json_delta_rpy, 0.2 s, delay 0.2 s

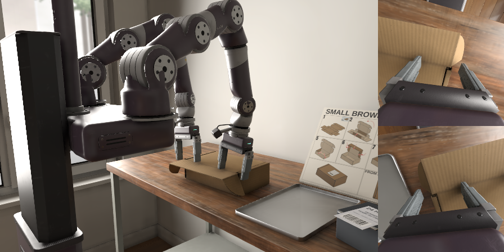R 417 -110 87, -8 13 -99, -2 99 13, 94. L 403 114 90, -7 -12 -99, -6 99 -11, 94. Base. Camera -329 -828 411, 61 78 -16, 78 -62 -3

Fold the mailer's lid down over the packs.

{"right": {"position": {"x": -1.0, "y": 0.3, "z": 5.9}}, "left": {"position": {"x": -1.0, "y": -0.1, "z": -2.9}, "rotation": {"roll": -0.2, "pitch": 0.0, "yaw": -0.1}}}
